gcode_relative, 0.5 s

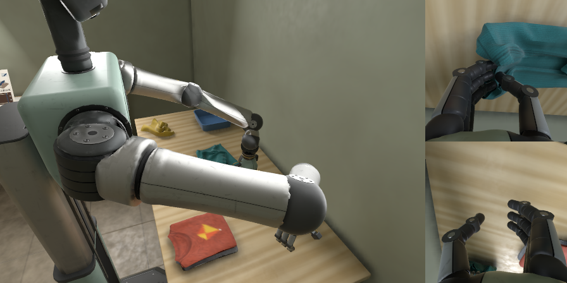R 598 -222 124, 14 0 -99, -93 -33 -13, 42, tips 0 -31 145, 23 29 147, 0 29 147, -23 28 147. L 594 140 85, 1 7 -100, -13 99 6, 1, tips 0 7 142, 23 -7 144, 0 -12 146, -23 -5 144. Base. Camera 151 -612 897, 28 77 -57, 94 -34 0

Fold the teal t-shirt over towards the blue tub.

T1 G91 G1 X-0.1 Y0.3 Z0.1 A0.0 B0.0 C0.0 S41.8
T2 G91 G1 X-4.2 Y36.1 Z41.6 A1.0 B-0.1 C-0.1 S0.0
T2 M100 (ring) 0.0 1.2 0.1
